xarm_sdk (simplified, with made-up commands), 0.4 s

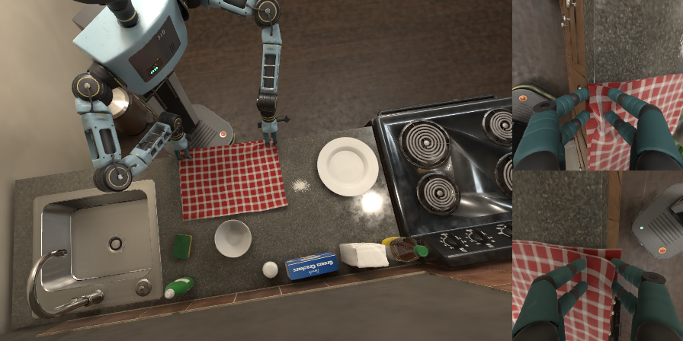R 270 -193 928, 22 -22 -95, -67 68 -31, 31, tips 19 -23 131, 19 24 131, -19 24 131, -19 -22 131. L 541 82 927, 30 -30 -91, 64 -64 42, 24, tips 18 21 131, 19 -19 130, -19 -19 130, -19 19 130. Camera 740 -278 2153, -13 17 -98, 81 59 -1
right.set_servo_cartesian([270.4, -192.6, 928.2, -162.1, 0.0, -135.5])
right.set_gripper_position(234)
right.move_thumb(18.7, -22.9, 131.0)
right.move_index(18.6, 24.0, 131.1)
right.move_middle(-18.6, 23.8, 131.4)
right.move_ring(-18.6, -22.4, 131.1)
left.set_servo_cartesian([541.0, 82.1, 927.1, 155.0, 0.2, 45.2])
left.set_gripper_position(183)
left.move_thumb(18.5, 21.3, 130.9)
left.move_index(18.6, -18.9, 130.4)
left.move_middle(-18.6, -18.9, 130.3)
left.move_ring(-18.6, 19.5, 130.2)

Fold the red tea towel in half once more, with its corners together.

right.set_servo_cartesian([291.4, -170.3, 956.4, -164.7, 2.4, -150.9])
right.set_gripper_position(381)
right.move_thumb(18.7, -32.9, 130.9)
right.move_index(18.6, 33.8, 131.1)
right.move_middle(-18.6, 33.1, 131.4)
right.move_ring(-18.6, -33.0, 131.0)
left.set_servo_cartesian([514.1, 69.7, 959.1, 157.9, 2.8, 57.7])
left.set_gripper_position(384)
left.move_thumb(18.5, 33.2, 131.2)
left.move_index(18.6, -33.1, 130.9)
left.move_middle(-18.6, -33.4, 131.1)
left.move_ring(-18.6, 33.2, 130.9)
